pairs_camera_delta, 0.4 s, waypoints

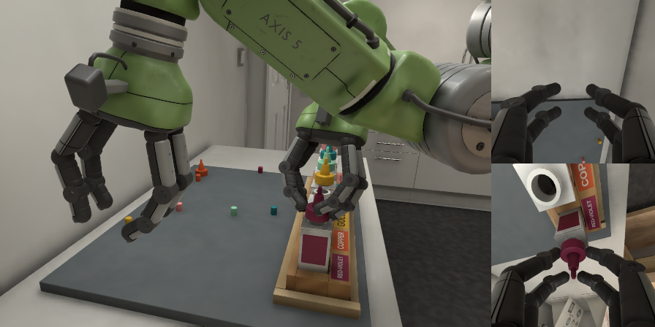R 94 57 477, -23 97 -6, 85 17 -50, 30, tips 18 -22 147, 18 23 147, -18 13 144, -18 -13 144. L -123 45 337, -26 93 28, -95 -30 11, 33, tips 18 24 147, 18 -24 147, -18 -24 146, -18 24 147. Base. Camera 355, 2 -95 -31

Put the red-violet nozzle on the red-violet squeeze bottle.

R: position x=+0 y=+1 z=-1 rotation rx=+0.1 ry=-1.9 rz=-0.4 grip=+7 thumb thumb_x=+0 thumb_y=-6 thumb_z=+0 index index_x=+0 index_y=+4 index_z=+0 middle middle_x=+0 middle_y=+7 middle_z=+1 ring ring_x=+0 ring_y=-7 ring_z=+1 | L: position x=+0 y=+0 z=+0 grip=+1 index index_x=+0 index_y=-1 index_z=+0 middle middle_x=+0 middle_y=+0 middle_z=+0 ring ring_x=+0 ring_y=+0 ring_z=+0 | base forward=+0 left=+0 turn_left=+0.0
